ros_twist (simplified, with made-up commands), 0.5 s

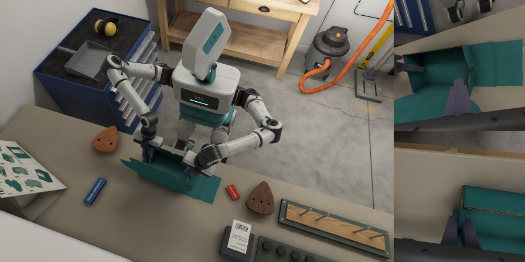R 501 -148 20, 38 -1 -92, 4 100 0, 9. L 527 75 121, 2 -36 -93, 3 93 -36, 0. Base. Camera 908 228 1151, -50 -15 -85, -33 94 3

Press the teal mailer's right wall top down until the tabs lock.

right_twist: {linear: {x: 0.000, y: -0.006, z: 0.000}, angular: {x: 0.00, y: 0.00, z: 0.00}}
right_gripper: {position: 0.000}
left_twist: {linear: {x: -0.013, y: 0.260, z: -0.130}, angular: {x: 0.50, y: 0.01, z: -0.01}}
left_gripper: {position: 0.000}
cmd_vel: {linear: {x: 0.000, y: 0.000}, angular: {z: 0.000}}
